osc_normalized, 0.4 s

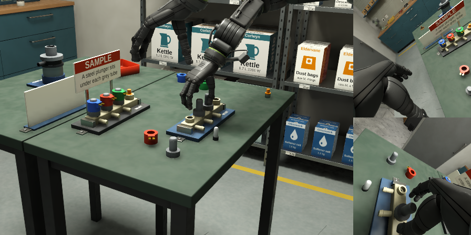R 498 44 69, 0 0 -100, 69 73 0, 54, tips 13 6 105, 20 73 106, 5 72 105, -8 34 55, -18 32 50. L 505 333 260, 0 0 -100, -100 0 0, 81, tips 13 10 103, 18 -89 104, 3 -90 105, -11 -90 102, -24 -88 86. Base. Camera 262 1067 447, 26 -89 -37, -96 -29 2

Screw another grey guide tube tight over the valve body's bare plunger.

[0.002, -0.001, -0.063, 0.004, -0.005, 0.270, 0.48, 0.000, 0.079, 0.001, 0.000, -0.093, 0.000, 0.000, -0.090, 0.001, 0.000, 0.000, 0.000, 0.000, 0.000, 0.000, 0.000, 0.000, 0.000, 0.000, 0.000, 0.000, -1.00, 0.000, 0.000, 0.000, 0.000, 0.000, 0.000, 0.000, 0.000, 0.000, 0.000, 0.000, 0.000, 0.000, 0.000, 0.000, 0.000, 0.000, 0.000]
